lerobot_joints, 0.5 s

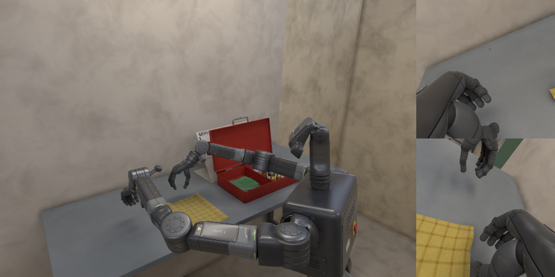R joints 92 16 -67 50 89 -64 -18, 689 -42 97, 0 11 -99, 65 75 9, 34, tips 15 23 124, 21 71 125, 4 72 125, -13 72 121, -27 74 109. L joints 93 24 -67 51 72 -63 20, 737 174 101, 0 -20 -98, -99 13 -3, 34, tips 15 -22 124, 21 -71 125, 4 -71 125, -12 -72 122, -27 -74 109. Torso joints 207. Base. Camera -134 865 782, 55 -76 -34, -82 -58 -1
{"right_j1.pos": 92.4, "right_j2.pos": 15.5, "right_j3.pos": -67.3, "right_j4.pos": 50.3, "right_j5.pos": 88.8, "right_j6.pos": -64.0, "right_j7.pos": -17.9, "right_grip.pos": 35, "right_thumb_x.pos": 15.0, "right_thumb_y.pos": 22.5, "right_thumb_z.pos": 124.4, "right_index_x.pos": 21.4, "right_index_y.pos": 71.3, "right_index_z.pos": 125.4, "right_middle_x.pos": 4.0, "right_middle_y.pos": 71.8, "right_middle_z.pos": 125.2, "right_ring_x.pos": -12.5, "right_ring_y.pos": 71.8, "right_ring_z.pos": 121.4, "right_little_x.pos": -27.3, "right_little_y.pos": 73.9, "right_little_z.pos": 109.2, "left_j1.pos": 92.9, "left_j2.pos": 24.3, "left_j3.pos": -67.3, "left_j4.pos": 50.6, "left_j5.pos": 71.9, "left_j6.pos": -63.0, "left_j7.pos": 19.5, "left_grip.pos": 35, "left_thumb_x.pos": 15.3, "left_thumb_y.pos": -22.4, "left_thumb_z.pos": 124.2, "left_index_x.pos": 21.2, "left_index_y.pos": -71.1, "left_index_z.pos": 125.1, "left_middle_x.pos": 3.9, "left_middle_y.pos": -71.4, "left_middle_z.pos": 125.5, "left_ring_x.pos": -12.3, "left_ring_y.pos": -72.1, "left_ring_z.pos": 121.9, "left_little_x.pos": -27.4, "left_little_y.pos": -74.1, "left_little_z.pos": 109.3, "t1.pos": 207.2, "forward.pos": 0.0, "left.pos": 0.0, "turn_left.pos": 0.0}

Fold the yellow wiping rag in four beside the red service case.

{"right_j1.pos": 91.9, "right_j2.pos": 14.9, "right_j3.pos": -66.5, "right_j4.pos": 47.9, "right_j5.pos": 90.4, "right_j6.pos": -65.8, "right_j7.pos": -24.7, "right_grip.pos": 35, "right_thumb_x.pos": 14.8, "right_thumb_y.pos": 22.6, "right_thumb_z.pos": 124.4, "right_index_x.pos": 21.4, "right_index_y.pos": 71.4, "right_index_z.pos": 125.4, "right_middle_x.pos": 4.0, "right_middle_y.pos": 71.3, "right_middle_z.pos": 125.5, "right_ring_x.pos": -12.5, "right_ring_y.pos": 71.8, "right_ring_z.pos": 121.4, "right_little_x.pos": -27.4, "right_little_y.pos": 73.9, "right_little_z.pos": 109.1, "left_j1.pos": 92.6, "left_j2.pos": 29.8, "left_j3.pos": -72.5, "left_j4.pos": 75.9, "left_j5.pos": 57.9, "left_j6.pos": -73.9, "left_j7.pos": 52.4, "left_grip.pos": 36, "left_thumb_x.pos": 15.2, "left_thumb_y.pos": -22.5, "left_thumb_z.pos": 124.2, "left_index_x.pos": 21.2, "left_index_y.pos": -71.0, "left_index_z.pos": 125.1, "left_middle_x.pos": 4.0, "left_middle_y.pos": -71.8, "left_middle_z.pos": 125.4, "left_ring_x.pos": -12.3, "left_ring_y.pos": -72.2, "left_ring_z.pos": 121.9, "left_little_x.pos": -27.9, "left_little_y.pos": -74.1, "left_little_z.pos": 108.9, "t1.pos": 207.2, "forward.pos": 0.0, "left.pos": -0.1, "turn_left.pos": 0.0}
